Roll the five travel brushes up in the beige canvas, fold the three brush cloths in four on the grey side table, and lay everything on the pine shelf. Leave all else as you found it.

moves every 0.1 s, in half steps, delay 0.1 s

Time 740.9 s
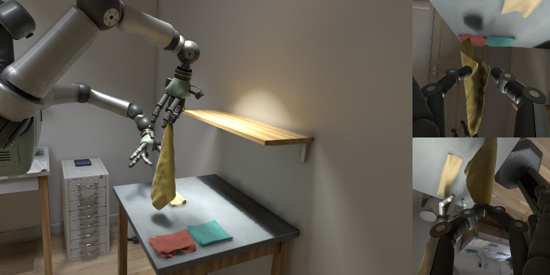C513 R472542508481598510454500411000t500495643i523578645m500506647r477578645e433468436 L453597550535553422591500541026t500523645i523399631m500479646r477397629e351535610

R498498499498472499500
R498498499499472497500
R498498499501472498500
R498498499501472498500
R497498498500472500500
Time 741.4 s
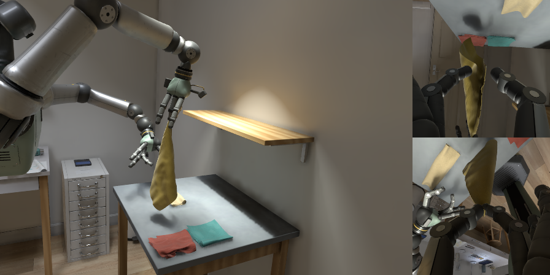C513 R472542508480598505479500402000t500495643i523578645m500507647r477578645e429467441 L453597550535553422591500541026t500523645i523399631m500479646r477397629e351535610

R498498499500472500500
R497498501501470498500
R498498499499470497500
R497498498499470497500e501514532
R496498499501470498500
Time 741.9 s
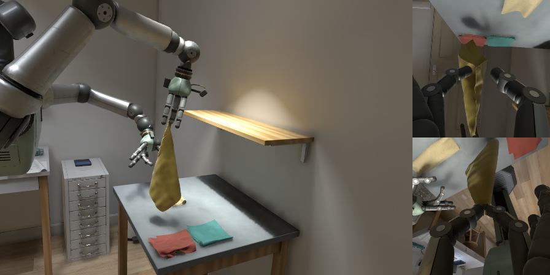C513 R472542508481598499507500400000t500495643i523578645m500507647r477578645e426467446 L453597549534553422591500541026t500523645i523399631m500479646r477397629e351535610

R497498501501470498500e499514531
R498498496501470498500e499518535
R497500498500470500500
R498500499500472500500e495514533
R497498498501476498500e501516532
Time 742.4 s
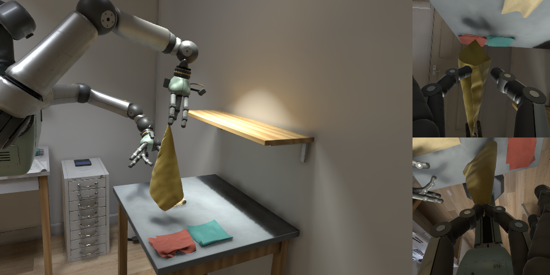C513 R472542509483598494534501406000t500495643i523578645m500507647r477578645e425469453 L453597549534553422591500541026t500523645i523399631m500479646r477397629e351535610

R497498498501480498500
R498498496500484500500e497512522
R498498496
hold
hold
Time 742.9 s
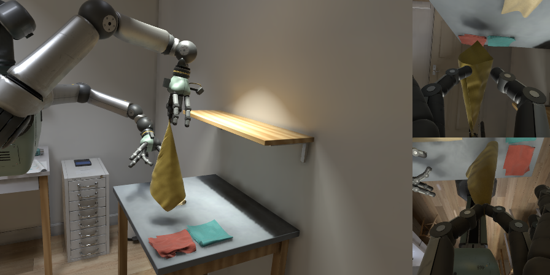C513 R472541509484598492549501413000t500495643i523578645m500507647r477578645e425471457 L453597549535553422591500541026t500523645i523399631m500479646r477397629e351535610

hold
hold
hold
hold
hold
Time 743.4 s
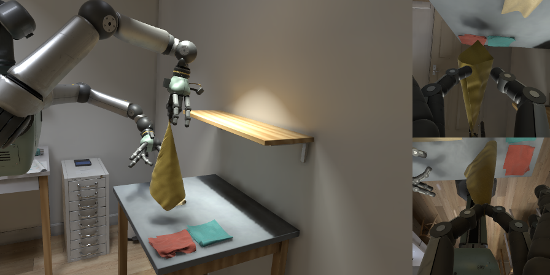C513 R472541509484598492549501413000t500495643i523578645m500507647r477578645e425471457 L453597549534553422591500541026t500523645i523399631m500479646r477397629e351535610

hold
hold
hold
hold
hold
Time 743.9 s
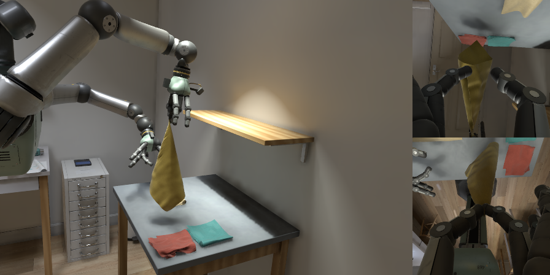C513 R472541509484598492549500413000t500495643i523578645m500507647r477578645e425471457 L453597549534553422591500541026t500523645i523399631m500479646r477397629e351535610

hold
hold
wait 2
L493498493497494498500i500499499
L487498487493488496500t500496499m500506499r500501501
L481500478492484495500t500499500m500501500r500501500
